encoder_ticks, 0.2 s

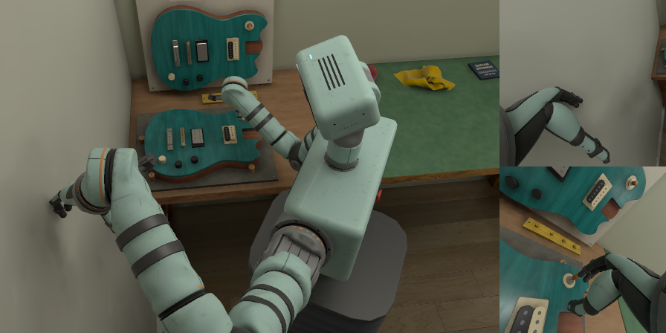R joints 17 7 19 103 15 -134 110, 402 -441 91, 0 0 -100, 1 -100 0, 42, tips 8 12 104, 18 67 105, 3 66 106. L joints 17 123 21 108 144 -94 60, 347 344 544, 0 0 -100, -100 0 0, 81, tips 13 10 103, 18 -89 104, 4 -90 105. Torso joints 395. Base. Camera -67 665 1223, 24 -60 -76, -92 -39 2
2246,2133,2261,3214,2218,526,3301,42,8,12,104,18,67,105,3,66,106,2239,3449,2290,3280,3692,979,2736,81,13,10,103,18,-89,104,4,-90,105,395,0,0,2048

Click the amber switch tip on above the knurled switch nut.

2249,2137,2265,3212,2220,527,3297,32,13,17,105,18,62,105,3,60,106,2238,3449,2290,3280,3692,979,2736,81,13,10,103,18,-89,104,3,-90,105,395,0,0,2048
